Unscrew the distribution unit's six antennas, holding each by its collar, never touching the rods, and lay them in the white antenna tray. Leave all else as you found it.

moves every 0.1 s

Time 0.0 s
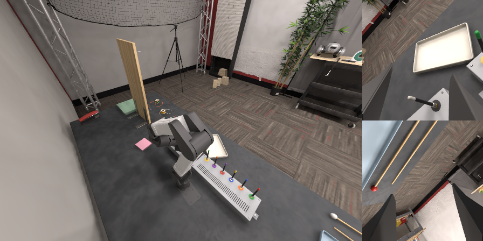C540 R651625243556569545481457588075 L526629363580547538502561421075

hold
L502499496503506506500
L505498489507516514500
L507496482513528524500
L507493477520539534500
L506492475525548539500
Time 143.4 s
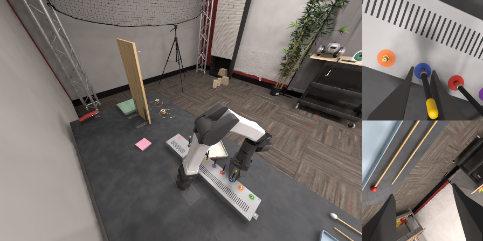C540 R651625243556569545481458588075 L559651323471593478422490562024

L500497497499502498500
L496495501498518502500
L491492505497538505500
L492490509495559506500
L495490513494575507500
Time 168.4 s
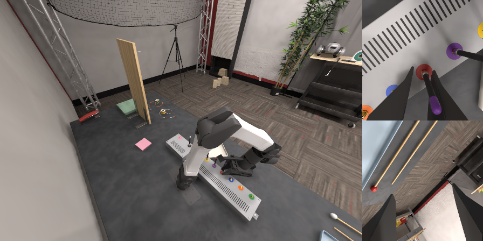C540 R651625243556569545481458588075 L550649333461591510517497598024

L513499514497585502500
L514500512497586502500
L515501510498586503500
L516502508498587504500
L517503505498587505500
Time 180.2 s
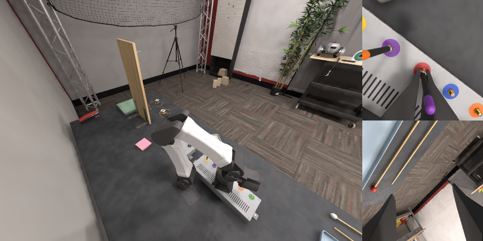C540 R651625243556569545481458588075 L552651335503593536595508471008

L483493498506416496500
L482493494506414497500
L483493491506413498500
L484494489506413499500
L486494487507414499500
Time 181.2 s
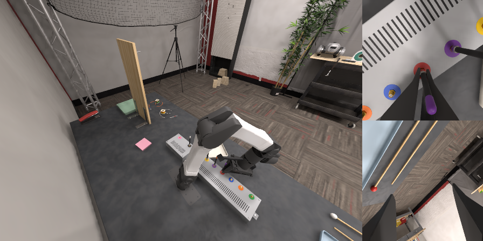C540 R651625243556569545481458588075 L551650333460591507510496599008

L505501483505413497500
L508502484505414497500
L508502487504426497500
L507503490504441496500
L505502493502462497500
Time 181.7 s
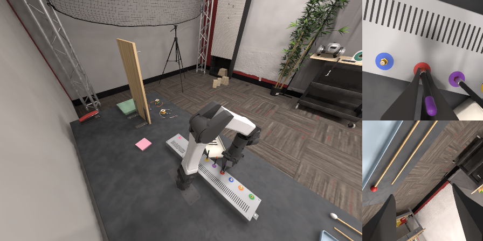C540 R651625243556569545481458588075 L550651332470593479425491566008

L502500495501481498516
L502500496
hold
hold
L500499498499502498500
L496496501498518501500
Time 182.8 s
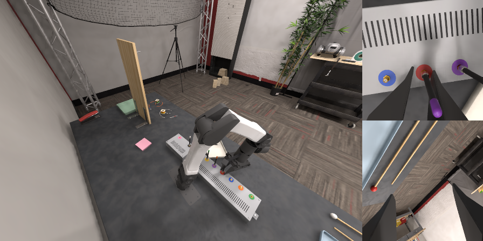C540 R651625243556569545481458588075 L550650332461592491462493592024

L505496517496585501500
L509496517496585501500
L512498516496586502500
L513499514497586502500
L514500512497586503500
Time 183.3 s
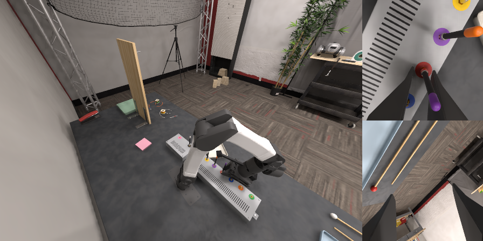C540 R651625243556569545481458588075 L551650334468592524561500580024

L516501509498586503500
L517502507498587504500
L517503504498588505500
L516505501497589506500
L514507498496587507500
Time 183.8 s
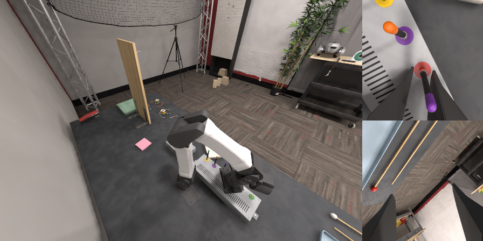C540 R651625243556569545481458588075 L552652335495593537600506497024

L510508497495575506500
L505507497495559504500
L501506498497537503500
L499504499499518502476
L498505500499506502500
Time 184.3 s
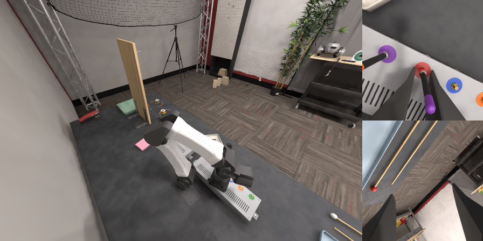C540 R651625243556569545481458588075 L552653335511594532584508447010

hold
hold
hold
hold
L497497503503482497500
L495491505506463494500
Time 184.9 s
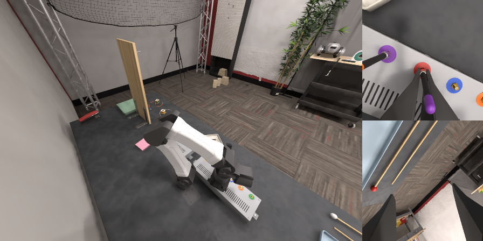C540 R651625243556569545481458588075 L552652335511594532586507449008

L490491503506440495500
L484493501506423496500
L482494498506416496500
L482494494506414497500
L482494492506413498500
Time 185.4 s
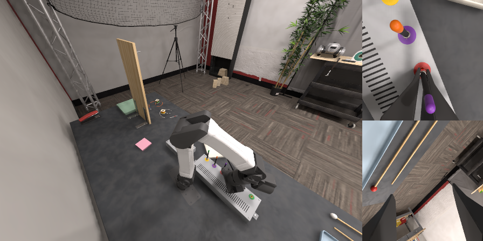C540 R651625243556569545481458588075 L552650335486592537597505524008

L483494489506413499500
L484495487507412500500
L487495485507412500500
L490496484507413501500
L493496482507413502500
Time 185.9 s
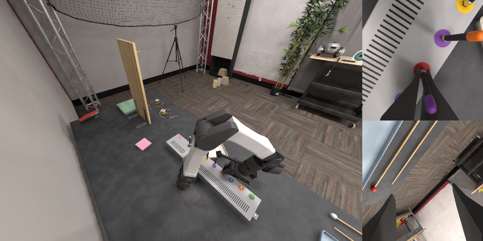C540 R651625243556569545481458588075 L551650334463591517537498593008

L497498482506413500500
L500499482505413499500
L504501483505412497500
L507502484505414497500
L507502487504425497500
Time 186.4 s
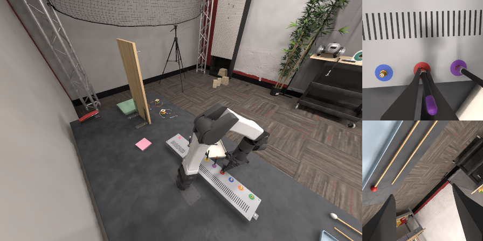C540 R651625243556569545481458588075 L550651332464592486446492584008

L506502490503441496500
L504501493502462497500
L502500495500481498516
hold
L501500497499497498500
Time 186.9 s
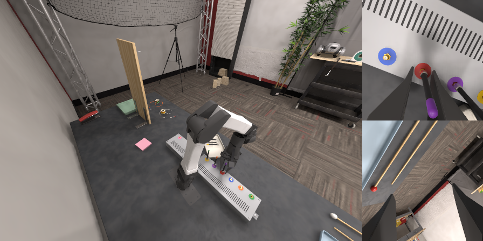C540 R651625243556569545481458588075 L550651331472593476419491558024

L501500497
L500499498499502499500
L496496501498518502500
L492493505496538505500
L492491510495559506500
L495492514494574506500
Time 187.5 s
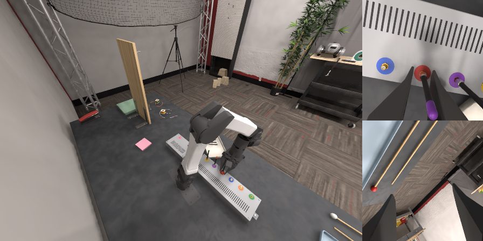C540 R651625243556569545481458588075 L550650331465592483439491578024

L499494516494582503500
L502495518495585501500
L506495517495586501500
L510496517496586502500
L512497516497586502500
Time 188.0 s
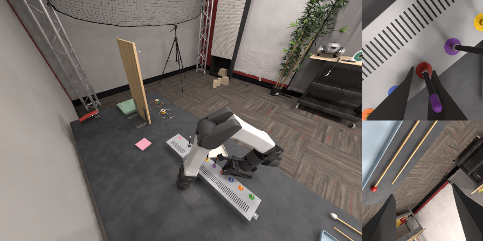C540 R651625243556569545481458588075 L551649333462592513527497596024

L513499514497586502500
L513499512497586503500
L516500510497587503500
L518502507498587504500
L517503505498588505500
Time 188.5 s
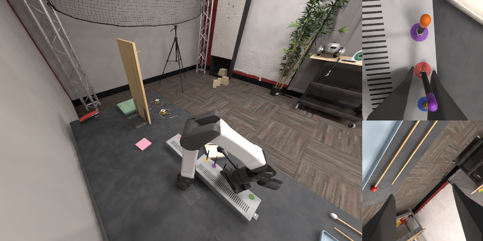C540 R651625243556569545481458588075 L551650335483592535594504534024

L516506500497589506500
L513508497496587507500
L509509496495575506500
L505508496496559505500
L502506498497537503500
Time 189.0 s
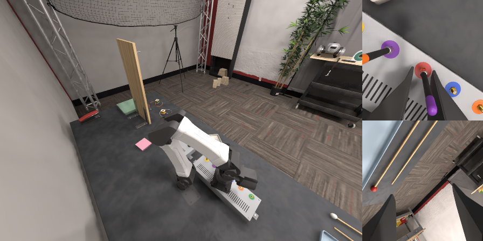C540 R651625243556569545481458588075 L552653335507594533591508459024

L499505499498518502476
L498505500
L498505500499502501500
hold
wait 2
L497497502503482497500
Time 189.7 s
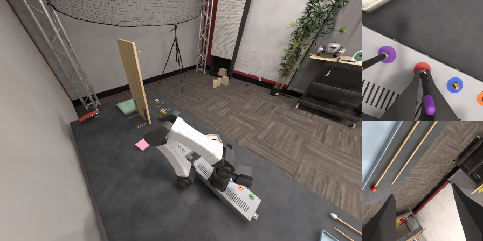C540 R651625243556569545481458588075 L552653335511594532584508446008

L495492504506463494500
L490492503507440494500
L484494501506423496500
L482494499506415496500
L481494495506412497500
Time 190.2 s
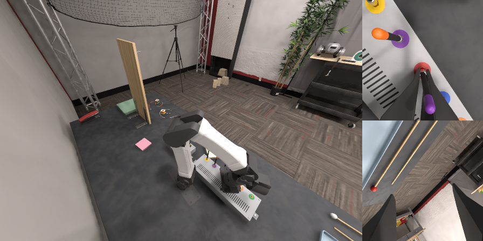C540 R651625243556569545481458588075 L552651335493592538600506504008

L481494492506412497500
L482494489506412499500
L484495487507412499500
L487495485507412500500
L490496483507412501500
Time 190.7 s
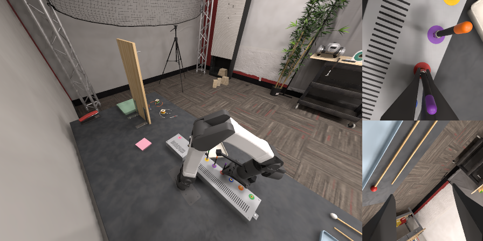C540 R651625243556569545481458588075 L551650334466591522554499584008

L493497482506412502500
L497498482506412501500
L500500483505412499500
L504501483505412498500
L507502485505414497500
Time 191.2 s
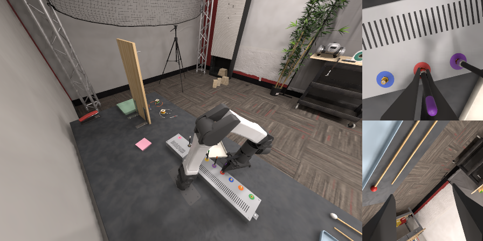C540 R651625243556569545481458588075 L550650333462592491462493592008

L507503487504425497500
L506503490504441496500
L504502493502462497500
L502500495501481498516
L501500496
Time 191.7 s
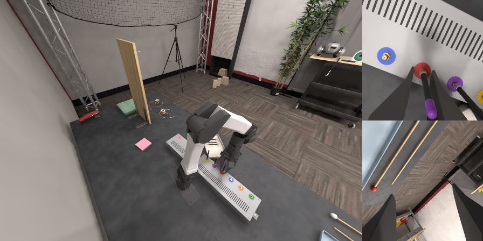C540 R651625243556569545481458588075 L550651331472593476419490558024

hold
L501499497
L500498498499502499500
L495495501497520502500
L491491506495541505500
L491489511494564506500
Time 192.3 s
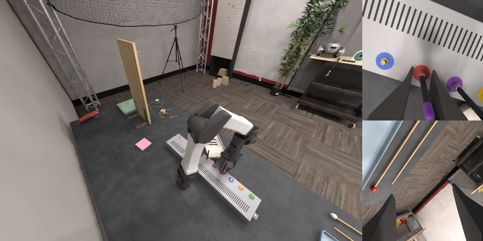C540 R651625243556569545481458588075 L549650331468593479428491569024

L496490516493581506500
L500492518494589504500
L504494519495593502500
L508496518495593502500
L512496518495594503500
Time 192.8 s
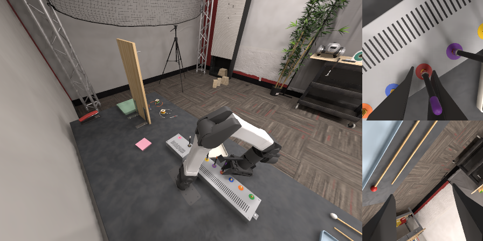C540 R651625243556569545481458588075 L551649333461591510516496599024

L513496517498593507500
L514495516503593511500
L518495513508593512500
L522497509512593511500
L524498506515593509500
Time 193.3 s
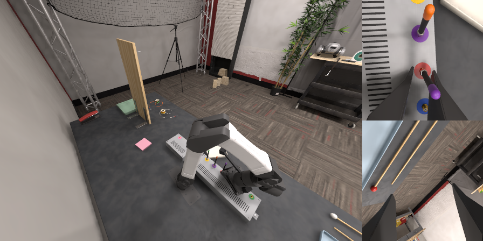C540 R651625243556569545481458588075 L552650335477588542589502545024

L525498503516592506500
L521498501514580502500
L516499499511563500500
L509499500507540499500
L503499501505520499500
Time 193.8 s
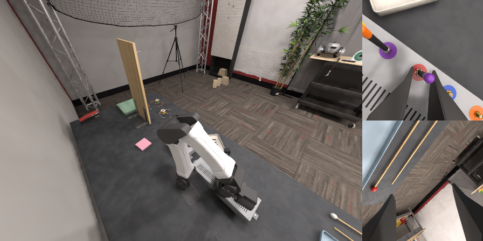C540 R651625243556569545481458588075 L554651335519582554591506459024

L500500503503507500500
L498500503
hold
hold
L499500502502501500476
hold
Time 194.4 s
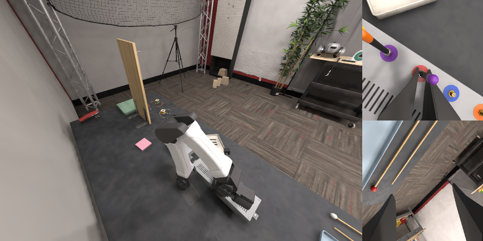C540 R651625243556569545481458588075 L554651335520582554590506457012

hold
hold
L497499502501491499500
L491497502501474497500
L486495502501454497500
L481493500503437497500
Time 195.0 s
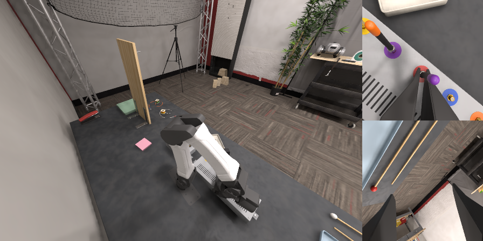C540 R651625243556569545481458588075 L553650336510580559596506474008

L478489499504426497500
L475484496506422499500
L477482495505427500500
L483484494503439501500
L489487495502457501500
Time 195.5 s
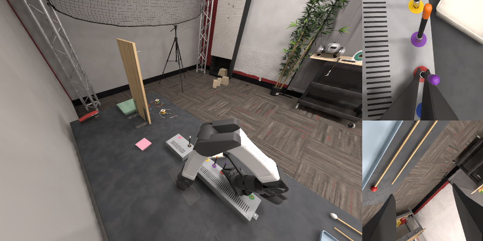C540 R651625243556569545481458588075 L552647335469579552587502550008

L494493497501475502500
L498497498500489502500
hold
hold
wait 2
L499496498491500495500
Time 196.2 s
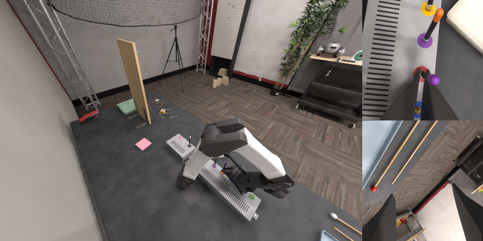C540 R651625243556569545481458588075 L552646335462579548580502560008

L499495499481499488500
L505498506470494478500
L512502515462487469500
L517507530462478464500
L522513541465472462500
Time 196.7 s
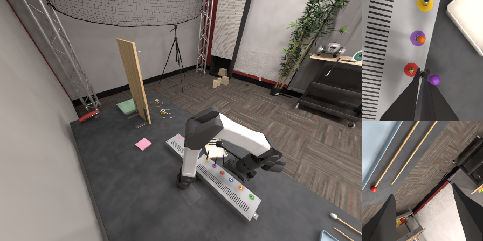C540 R651625243556569545481458588075 L552644340476595521570502571008

L528515551470468462500
L533514558474467463500
L533516559477466462500
L532520559480466462500
L533523559484467461500
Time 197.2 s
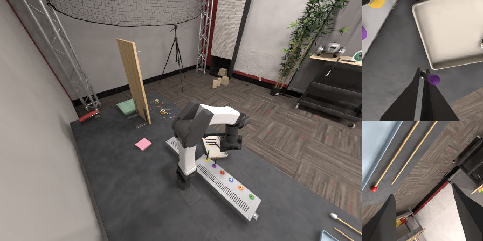C540 R651625243556569545481458588075 L556648359509599492534504594008

L532526558490470462500
L524528545495477470500
L515530528497485480500
L509525512498492489500
L505519501497497495500
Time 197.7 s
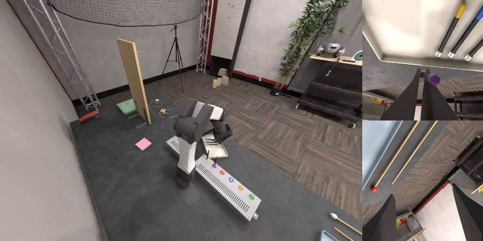C540 R651625243556569545481458588075 L560657376543590493504506600008

L502513497
L502509496497499499500
hold
hold
L503516500500499501500
L505524502502499501500
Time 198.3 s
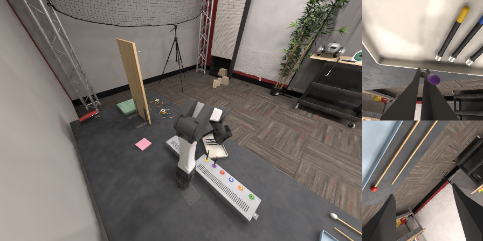C540 R651625243556569545481458588075 L561659377545589493503507600008

L504528501
L502527498501500502500
L500520497500500502500
L499513498500500502510
L499510498500499502509
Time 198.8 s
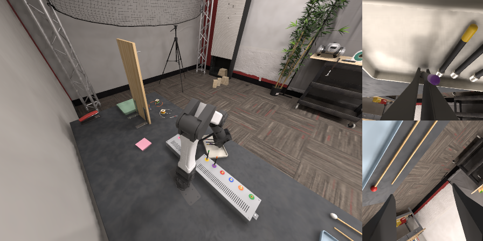C540 R651625243556569545481458588075 L562665376544590493503507600008

hold
hold
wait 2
L500493501501499501500
L500479501
L494469491500505505500
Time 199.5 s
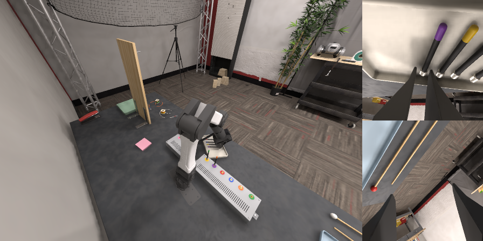C540 R651625243556569545481458588075 L561665376543590493503507600017

L486460480499512511510
L478453468502525519500
L470454458505538527500
L468458454509546531500
L469463455513551533500
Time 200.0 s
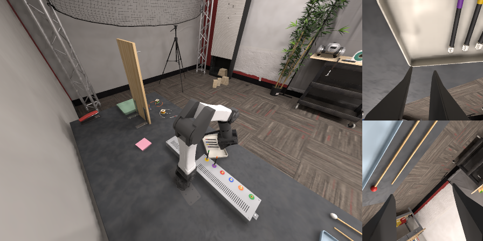C540 R651625243556569545481458588075 L559652365523596486532506594027

L470471457515552532500
L473477457517551530500
L477481460519552527500
L480482463522554523500
L477484468523557519500
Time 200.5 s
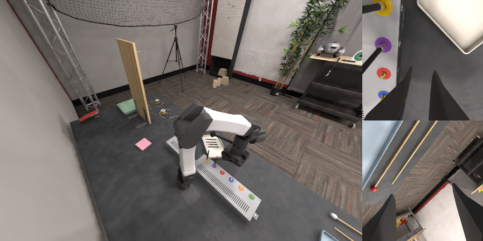C540 R651625243556569545481458588075 L555646347490599502581507558027

L473486473524560516500
L473490481523563510500
L476495489521564505500
L479502499518559502500
L484508508515549500500
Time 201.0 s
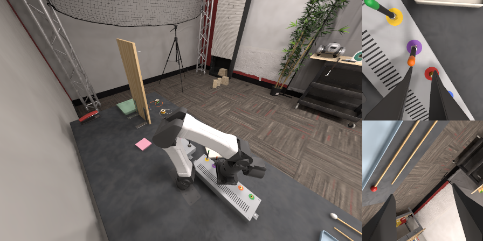C540 R651625243556569545481458588075 L546646338496595530599507491027

L491513515511535499500
L497516518
L501518515503512500500
L502519512500505501500
L502515509498502501500
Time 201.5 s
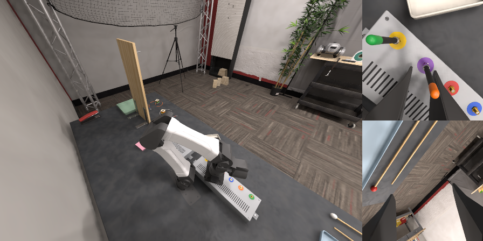C540 R651625243556569545481458588075 L542651343501594535596509472027

L502512505498501501500
hold
L500507499
hold
hold
L498506498498500501473
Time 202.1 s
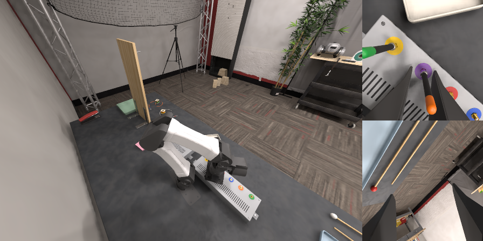C540 R651625243556569545481458588075 L543653344501594535596509472027

hold
hold
L497505499499500502500
L497504499499497501500
L497498501502482498500
L496493501505463495500
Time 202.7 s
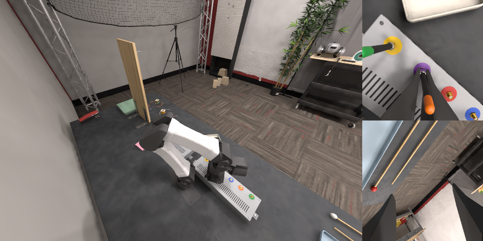C540 R651625243556569545481458588075 L543652344502594534596508473008

L491493499506441496500
L487493495506424496500
L485495493506416497500
L486494490506414497500
L486494488506414499500
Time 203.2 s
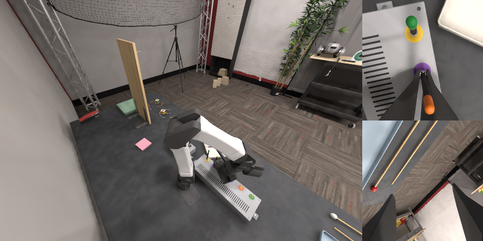C540 R651625243556569545481458588075 L543651344480592533591505541008

L488494486507414501500
L490495484507413501500
L493495483507413502500
L496496483507414502500
L499497482506414503500
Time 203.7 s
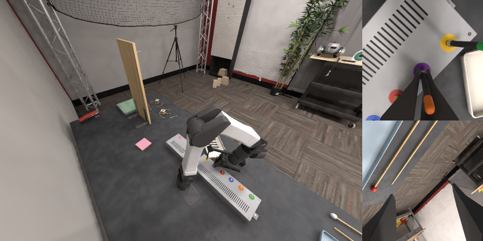C540 R651625243556569545481458588075 L542650342460591509520499598008

L501499482506413502500
L504500482506415500500
L505501486505426499500
L506501489504441498500
L504500493503462497500
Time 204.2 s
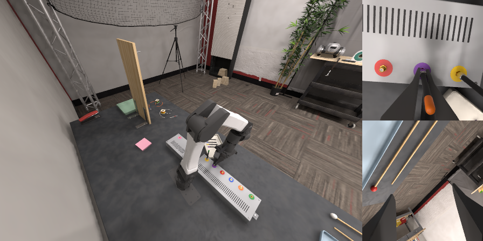C540 R651625243556569545481458588075 L542651340466592480437493577008

L502499495502480497516
L501499496500492498500
L501499497
hold
L500499498499502499500
L496496502498518502500
